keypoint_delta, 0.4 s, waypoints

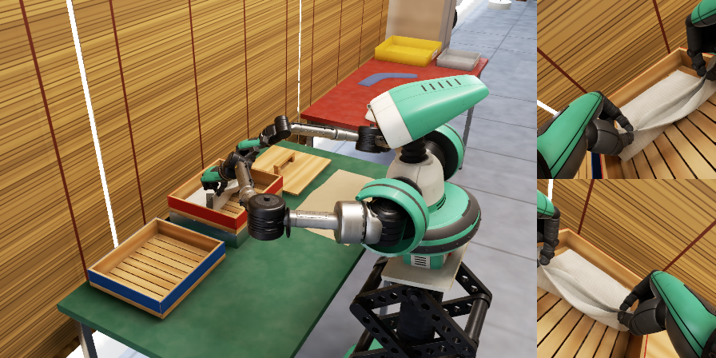R -100 942 1656, -22 97 -5, -89 -18 41, 0, tips 15 39 124, 17 53 125, 7 45 62, -10 43 56, -22 42 50. L -178 950 1513, -5 98 21, 79 16 -59, 0, tips 12 -41 124, 16 -53 125, 7 -45 63, -10 -43 56, -22 -41 51. Base. Camera 1095, 0 51 86, 100 1 0

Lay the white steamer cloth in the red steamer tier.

R528542483526502486526507486t502517494i503484493m500500500r500500500l500500500 L529542484525500481525505482t504490497i502510496m500500501r500500500l500500500 B500500500
